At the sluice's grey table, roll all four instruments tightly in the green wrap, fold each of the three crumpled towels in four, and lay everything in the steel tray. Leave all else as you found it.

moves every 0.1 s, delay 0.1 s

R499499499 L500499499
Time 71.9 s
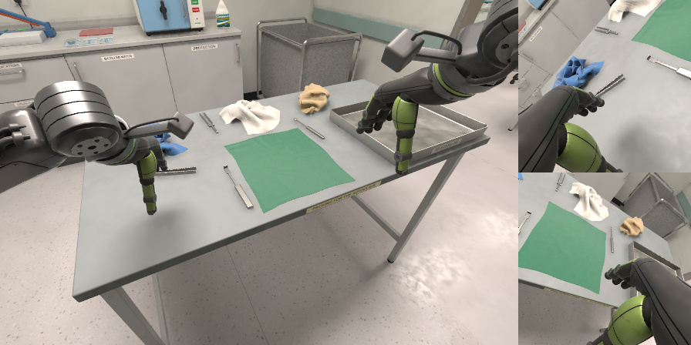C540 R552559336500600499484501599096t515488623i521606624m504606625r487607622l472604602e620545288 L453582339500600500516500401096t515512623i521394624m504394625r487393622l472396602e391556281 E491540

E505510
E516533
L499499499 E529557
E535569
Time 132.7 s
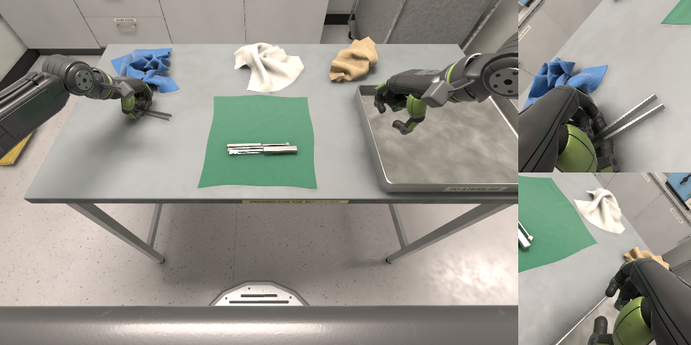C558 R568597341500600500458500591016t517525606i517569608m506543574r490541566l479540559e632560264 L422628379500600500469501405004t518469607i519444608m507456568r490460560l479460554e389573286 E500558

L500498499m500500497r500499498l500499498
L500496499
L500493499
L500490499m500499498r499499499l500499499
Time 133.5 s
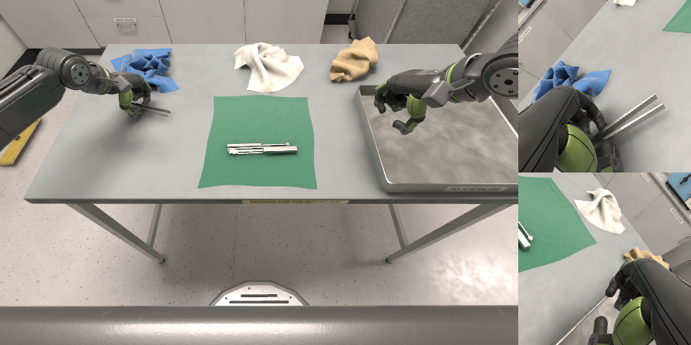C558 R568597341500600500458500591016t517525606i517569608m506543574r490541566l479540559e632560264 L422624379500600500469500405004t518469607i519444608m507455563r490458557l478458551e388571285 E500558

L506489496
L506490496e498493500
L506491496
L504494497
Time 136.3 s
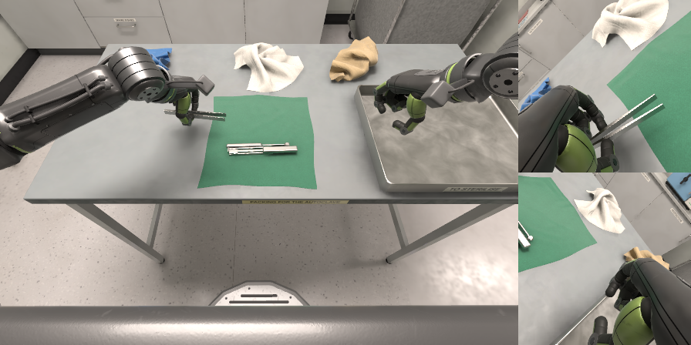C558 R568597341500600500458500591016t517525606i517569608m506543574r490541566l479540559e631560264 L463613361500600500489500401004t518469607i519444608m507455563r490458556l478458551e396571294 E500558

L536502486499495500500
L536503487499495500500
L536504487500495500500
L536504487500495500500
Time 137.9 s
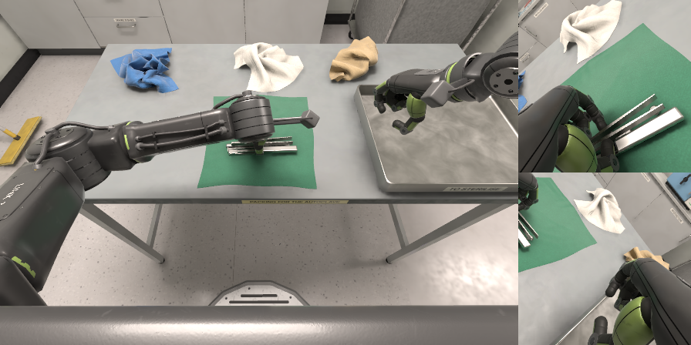C558 R568597341500600500458500591016t517525606i517569608m506543574r490541566l479540559e631560264 L502624348500600500507500400004t518469607i519444608m507455563r490458556l478458551e428583307 E500558

hold
hold
L498499499
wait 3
Lt499499499i500504498
Lt500501500i500501500
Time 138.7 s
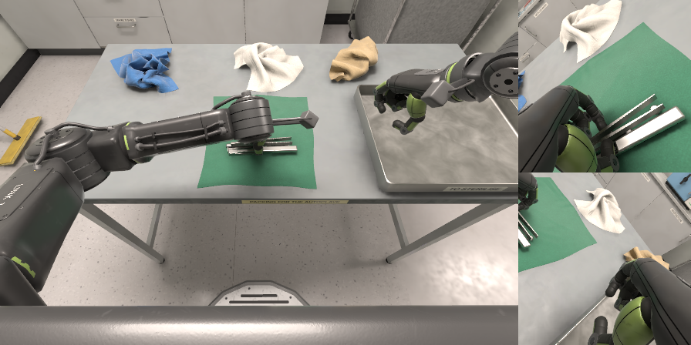C558 R568597341500600500458500591016t517525606i517569608m506543574r490541566l479540559e631560264 L501624348500600500507500400004t518469607i519444608m507455563r490458556l478458551e428583307 E500558

Lt500502500i500498500
Lt500504501i500496500
Lt499507501i499490499m500501503r500501502l500501501
Lt500505500i499491499m500500506r500503503l500501504
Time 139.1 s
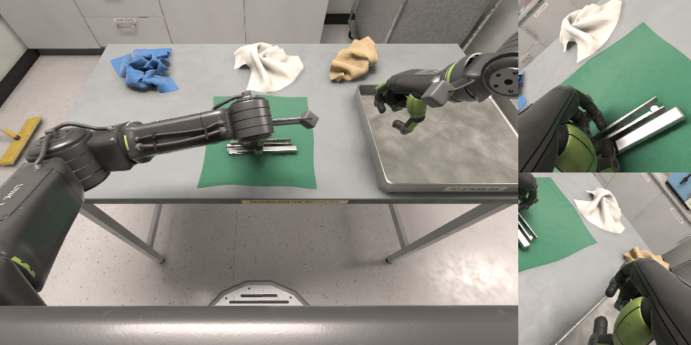C558 R568597341500600500458500591016t517525606i517569608m506543574r490541566l479540559e631560264 L501624348500600500507500400007t518471607i519442608m507455563r490458556l478458551e428583307 E500558

Lt500500499i499494500m500500506r500502506l500501503
Lt500497499m500500506l501501506
Lm500501505r500500503l501501504
Lm500501504r500500502l501501504
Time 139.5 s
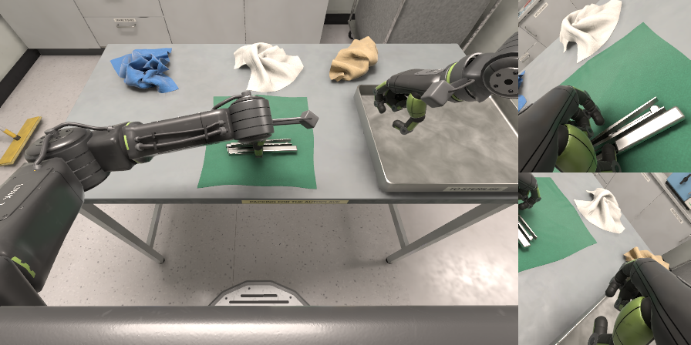C558 R568597341500600500458500591016t517525606i517569608m506543574r490541566l479540559e631560264 L501624348500600500507500400015t517474607i518433608m507456570r490460561l478460555e428583307 E500558

Li500501500r500500502l500500502
Lr500500502
Lm500500501r500500502l500500501
R498499499 L499498499r500500502
R497499498500498500500 L499495499
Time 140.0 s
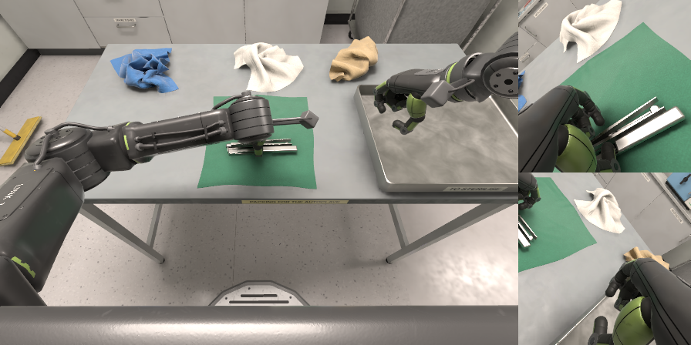C558 R568597341500600500458500591016t517525606i517569608m506543574r490541566l479540559e631560264 L501624348500600500507500400012t517473607i518434608m507457574r490460565l478461559e428583307 E500558

R496500497500496500500 L498491499
R494500497500495500500 L498488499
R492501496500494499500e499498503 L498485498500501500500
R490501496500492500500 L497483498500504500500
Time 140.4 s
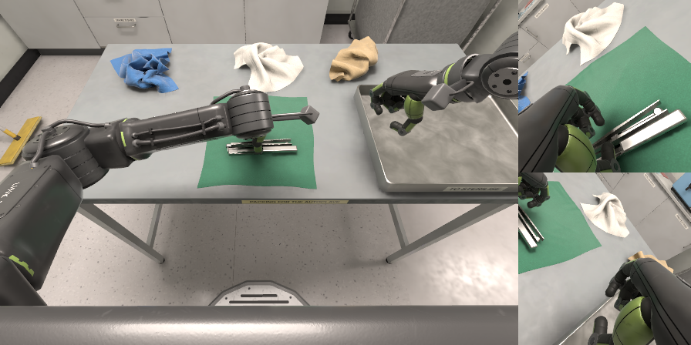C558 R566598340500600500452500588016t517525606i517569608m506543574r490541566l479540559e631560265 L501620348500600500507500400012t517473607i518434608m507457574r490460566l478461560e427582308 E500558

R489501496500491500500 L494485496500507500500
R488502495500491500500 L492489494500510500500
R488501495500491500500 L489491493500513500500
R489501495500491500500 L488493492500514500500
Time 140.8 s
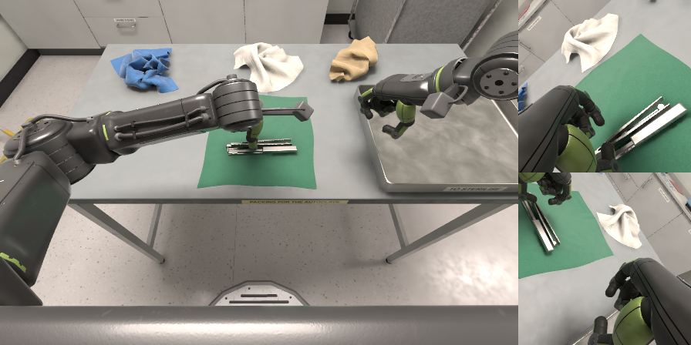C558 R562599339500600500443500582016t517525606i517569608m506543574r490541566l479540559e630560266 L499615347500600500497500400012t517473607i518434608m507457574r490460566l478461560e423579307 E500558

R489501496500492500500 L488494491500515500500e476492493
R489501496500492500500 L488494491500516500500
R489501495500491500500 L488494491500516500500
R489502495500491500500 L487494492500516499500
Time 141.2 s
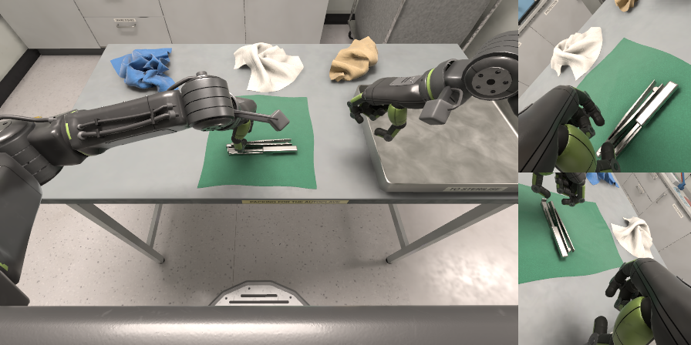C558 R558600337500600500432500574016t517525606i517569608m506543574r490541566l479540559e629561268 L494613343500600500474500403012t517473607i518434608m507457574r490460566l478461560e413576304 E500558

R489502495500491500500 L487494492500516499500
R489501495500491500500 L488495491500515500500
R489501495500491500500 L488494491500515500500
R489501496500491500500 L488494492500516500500
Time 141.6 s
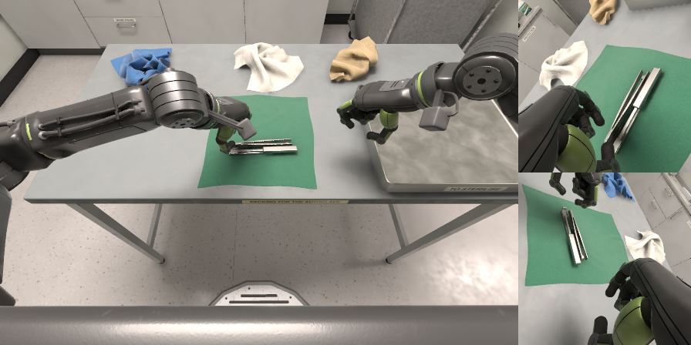C558 R553601335500600500422500562016t517525606i517569608m506543574r490541566l479540559e628563270 L489611339500600500450500414012t517473607i518434608m507457574r490460566l478461560e404573300 E500558

R490501496500492500500 L488495492500515500500
R491501496501493499500 L490495493500513500500
R493501497500494500500 L492496494500510500500
R495500498500496500500 L495497496500506500500
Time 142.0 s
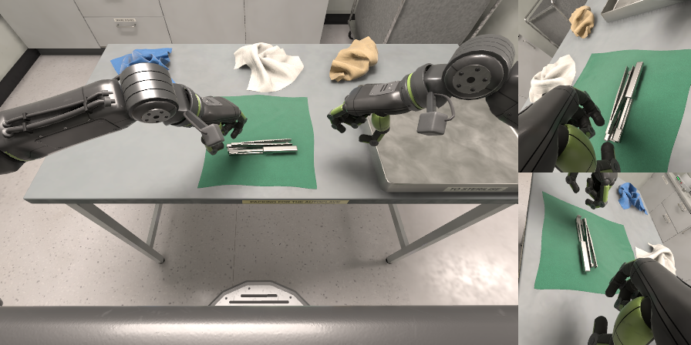C558 R549602334500600500415500552016t517525606i517569608m506543574r490541566l479540559e627564273 L484609337500600500433500426012t517473607i518434608m507457574r490460566l478461560e397571295 E500558

L497498497500503500500
R499499498
hold
hold
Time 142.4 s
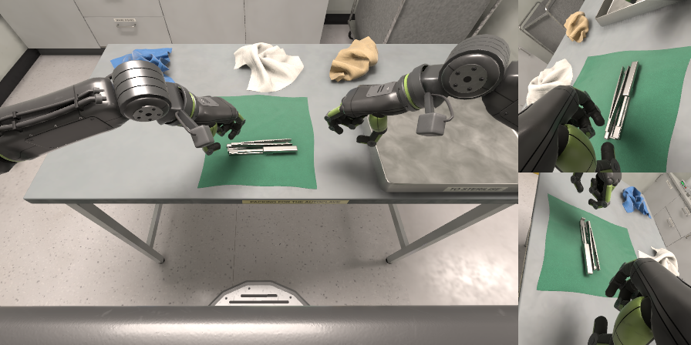C558 R548602333500600500414500550016t517525606i517569608m506543574r490541566l479540559e626565274 L483608336500600500429500429012t517473607i518434608m507457574r490460566l478461560e395570293 E500558

hold
hold
hold
L500500499
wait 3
Lt500501501i500498502m499500501
Lt501506509i499491511m499499512
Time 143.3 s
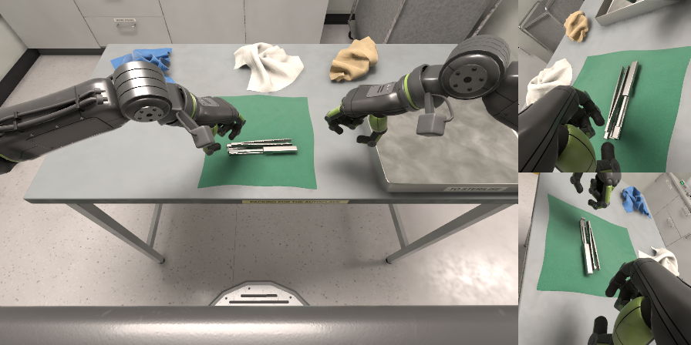C558 R548602333500600500414500550016t517525606i517569608m506543574r490541566l479540559e626565274 L483608336500600500430500429012t517473607i517434608m507457574r490460566l478461560e395570293 E500558

Lt500520517i501476517m498485535
Lt500531516i503467513m499463546
Lt501530508i506473505m501442537
Lt498520500i506486499m502457518
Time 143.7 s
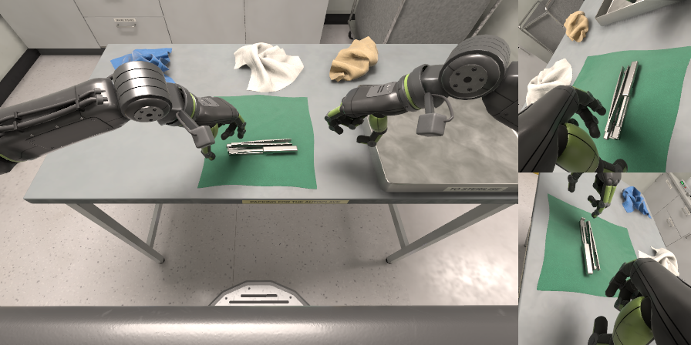C558 R548602333500600500414500550016t517525606i517569608m506543574r490541566l479540559e626565274 L483608336500600500430500429064t517498625i519403626m504434617r490460566l478461560e395570293 E500558

Lt498510498i504495499m502473502
Lm500488499
Lm500493499
Rt500500501i500501502m500500501
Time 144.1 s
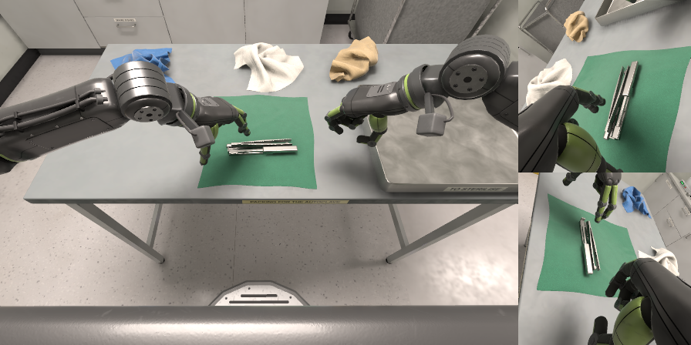C558 R548602333500600500414500550016t517525606i517569608m506543574r490541566l479540559e626565274 L484608336500600500430500429096t516512623i524394624m506395626r490460566l478461560e395570293 E500558

Rt500495508i499507510m499501510
Rt501483516i501521516m498511531
Rt499470516i502528514m499540547
Rt500470509i505524507m500553540
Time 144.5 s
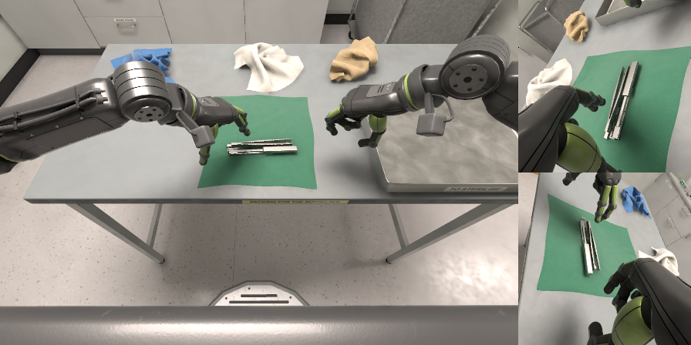C558 R548602333500600500414500550036t518515619i517584622m505547596r490541566l479540559e626565274 L483608336500600500430500429096t515513623i524394624m506394625r490460566l478461560e395570293 E500558

Rt498479501i506516500m502546519
Rt498491498m502529503
Rm501514499
hold
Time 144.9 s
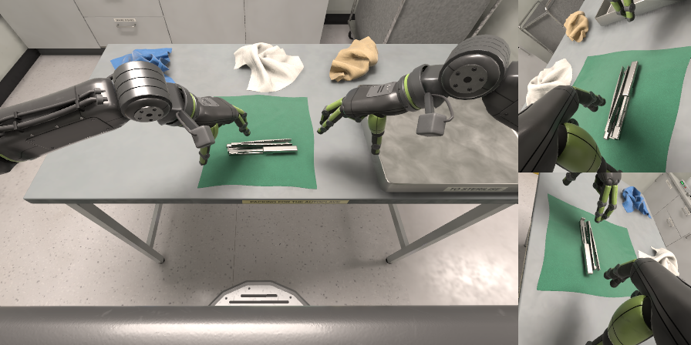C558 R548602333500600500414500550096t516489623i523605624m506602626r490541566l479540559e626565274 L483608336500600500430500429096t515513623i524394624m506394625r490460566l478461560e395570293 E500558

R499499499500499500500t499514501i500490501m500489500 L500499499500501500500t500489501i500511501m500510500
R498500499t500517501i500489501m500488500 L499500498500502500500t500488501i500512501m500512500
R496502498500498500500t500516501i500487500m500488500 L498500498500504500500t499485501i500513500m500511500
R493503496500496500500t500513500i501489500m500489500 L498501496500506500500t499487500i500511500m500512500e495496497
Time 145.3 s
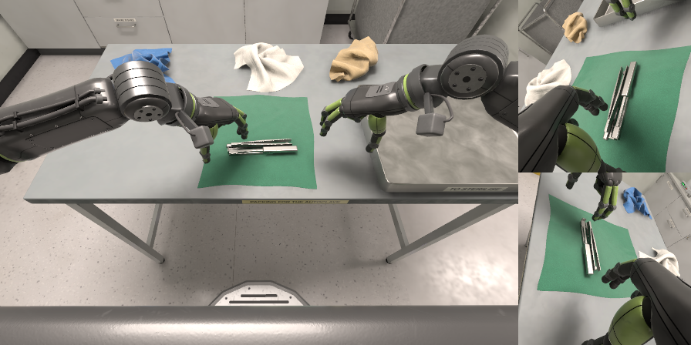C558 R548602333500600500413500549078t515502624i523595626m506595625r490541566l479540559e626565274 L483609335500600500428500431082t516502624i524405626m506404625r490460566l478461560e395570293 E500558

R490504495500494500500t500514500i500488500m500488500 L497502495500508499500t500487500i500512500m500512500
R489506494500493500500t500512500i500488500m500488500 L496503494500510499500t500488500i500512500m500512500
R489507494500492500500t500505500i500489500m500488500 L496504493500511500500t500489500i500511500m500512500
R488507494500492500500t500502500i500495500m500495500 L497504493500511500500t500497500i500501500m500502500
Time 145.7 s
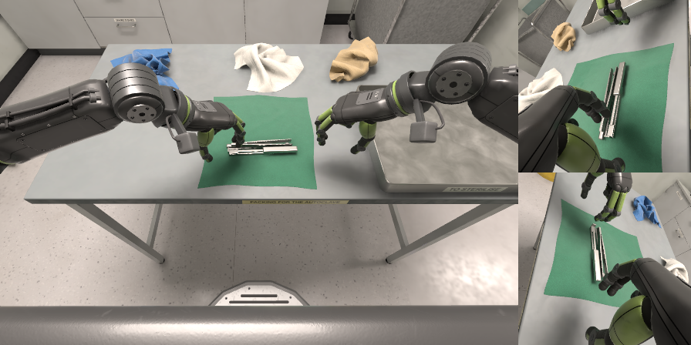C558 R544605331500600500409500541049t515517624i523580625m506581626r490541566l479540559e625566276 L482610334500600500419500441053t515487624i524420625m506418626r490460566l478461560e393569291 E500558

R488507494500492500500t500502500i500495500m500495500 L497504494500512500500t501489499i499505500m500505499r500499498l501500498
R488507494500493500500t500505499m500497499r500500499 L496504494500512500500t500498500i500503500m500504500r500499500l501500500
R488506494500493500500t500501500i500498500m500498500 L496503493500511500500t500496499m500504499
R488506494500492500500t500507499i500496499m500496499 L497503493500511500500t501487497i500509498m500509498r500500498l500500499
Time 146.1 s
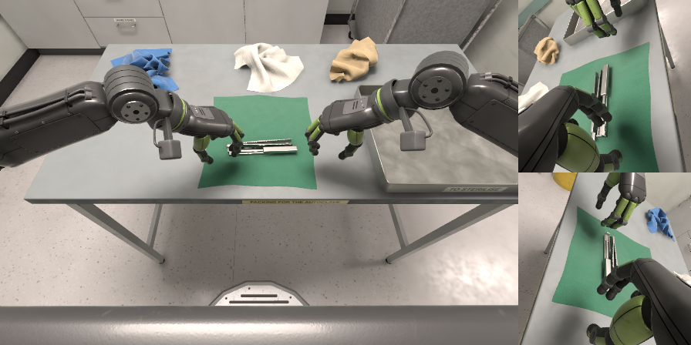C558 R539609329500600500405500530039t515520624i523574625m506574625r490541566l479540559e622569279 L481612331500600500410500456039t515479624i523425626m506424625r490459565l479461559e391569290 E500558

R488507494500492500500t500499500i501500500m500500501 L497503493501512500500t500501500i500500499m500501500r500500501l500500501
R488507494500492500500i500501500m500501500 L496504493500512500500i500498500m500499501
R488507494501492500500 L496504493500511500500t499508502l500500501
R489507494501493500500 L497503493500511500500
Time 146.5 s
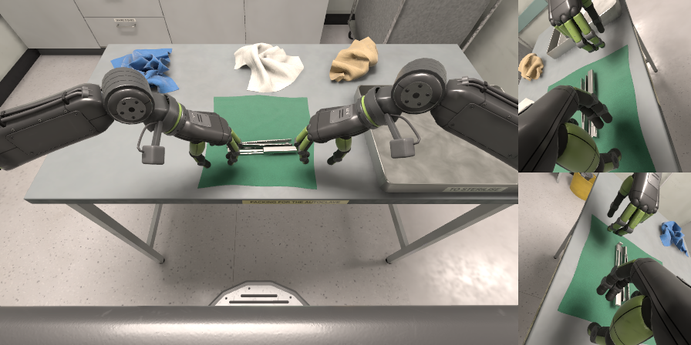C558 R534612327500600500402500518039t515521624i524574625m506574625r490541566l479540559e620572282 L479614328500600500404500472037t515479624i524426625m506426625r490460566l479461560e390569288 E500558

R489507494500493500500 L497503493500512500500
R489506494500493500500 L497503494500512500500
R489506494500493500500 L497503494500510500500
R490506495500493500500 L498503494500509500500
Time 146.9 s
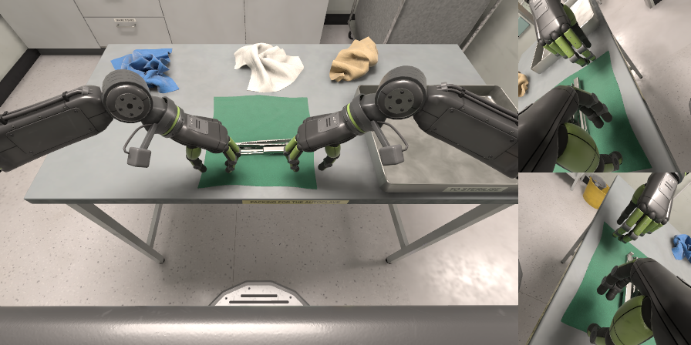C558 R529615325500600500400500508040t515520624i524575625m506575625r490541566l479540559e617574285 L478616326500600500401500490040t515481625i524426625m506426625r490459566l479461560e390570288 E500558

R492504495500495500500 L498502495500508500500
R495502497500497500500 L499501497500505500500
R497501498500498500500 L499500498500503500500
hold
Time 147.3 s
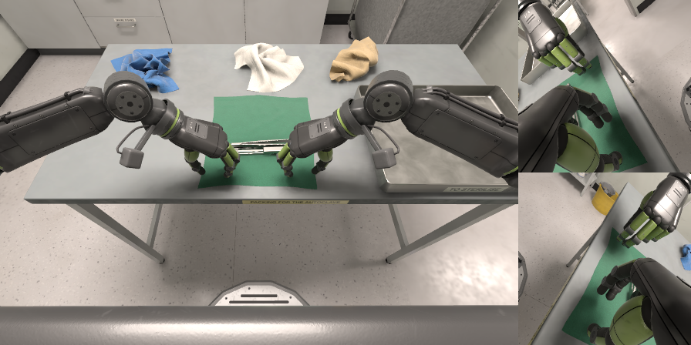C558 R526617323500600500400500501040t515520624i524575625m506575625r490541566l479540559e614576287 L478617325500600500400500499040t515481625i524426625m506426625r490459566l479461560e390571288 E500558

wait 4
R501499499
hold
hold
hold
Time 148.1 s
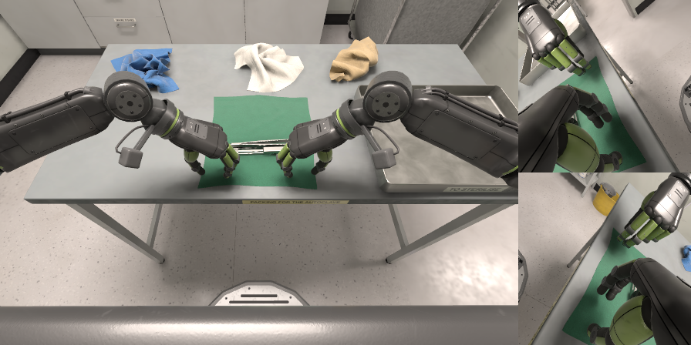C558 R526617323500600500400500500040t515520624i524575625m506575625r490541566l479540559e614576287 L477617324500600500400500500040t515481625i524426625m506426625r490459566l479461560e390571288 E500558

R500500499e501497501 L500501499
R500502499 L500503499
R500505499 L500505499
R500508498 L500507499
R500509498 L500509499
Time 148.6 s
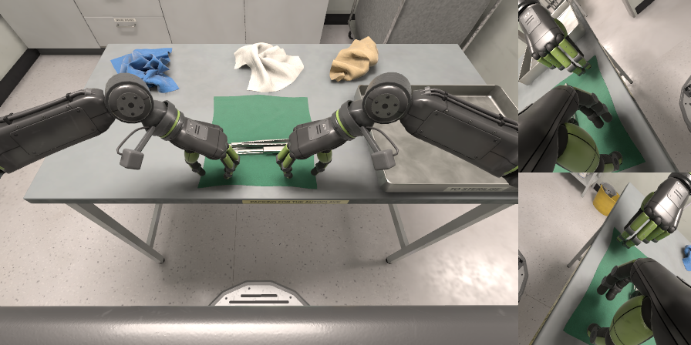C558 R526618323500600500400500500040t515520624i524575625m506575625r490541566l479540559e614576287 L477618324500600500400500500040t515481625i524426625m506426625r490459566l479461560e390571288 E500558

R500509498 L500508499e500500500
R500508498 L500507499
R500506499 L500505500
R500504499 L500504499
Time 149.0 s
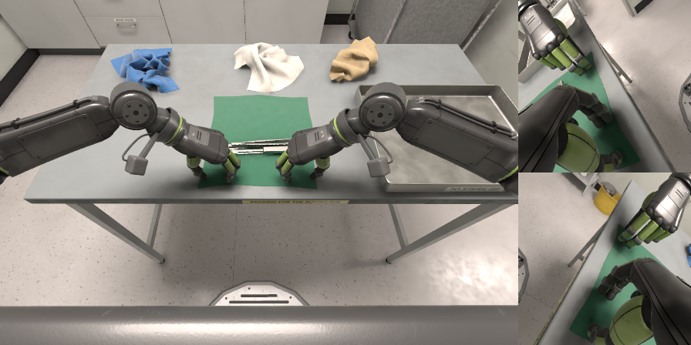C558 R526623322500600500400500500040t515520624i524575625m506575625r490541566l479540559e614577286 L477622324500600500400500500040t515481625i524426625m506426625r490459566l479461560e390572287 E500558

R500503499 L500502499
L500503499
R501503499t500500501
hold
